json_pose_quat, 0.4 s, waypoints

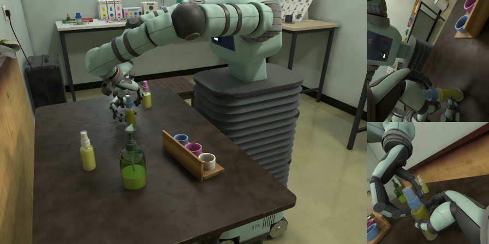R 532 101 797, -35 87 -35, 93 36 -4, 25, tips 16 19 105, 20 56 106, 1 56 105. L 526 107 841, 3 -34 -94, 99 10 0, 35, tips 13 -15 104, 20 -63 105, 6 -63 105. Base. Camera 716 1052 1235, -34 -83 -44, -92 38 -1
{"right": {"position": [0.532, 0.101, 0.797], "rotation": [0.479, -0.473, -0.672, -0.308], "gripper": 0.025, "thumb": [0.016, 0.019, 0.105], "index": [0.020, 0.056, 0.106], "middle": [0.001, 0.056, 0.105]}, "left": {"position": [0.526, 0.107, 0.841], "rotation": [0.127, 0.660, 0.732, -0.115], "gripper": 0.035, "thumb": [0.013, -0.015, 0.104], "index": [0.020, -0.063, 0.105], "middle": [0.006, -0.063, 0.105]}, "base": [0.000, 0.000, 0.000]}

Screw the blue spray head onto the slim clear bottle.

{"right": {"position": [0.532, 0.101, 0.794], "rotation": [0.479, -0.475, -0.672, -0.305], "gripper": 0.010, "thumb": [0.015, 0.066, 0.079], "index": [0.015, 0.024, 0.090], "middle": [0.004, 0.039, 0.099]}, "left": {"position": [0.527, 0.106, 0.842], "rotation": [0.128, 0.662, 0.730, -0.115], "gripper": 0.025, "thumb": [0.013, -0.020, 0.104], "index": [0.020, -0.058, 0.105], "middle": [0.006, -0.058, 0.105]}, "base": [0.000, 0.000, -0.001]}
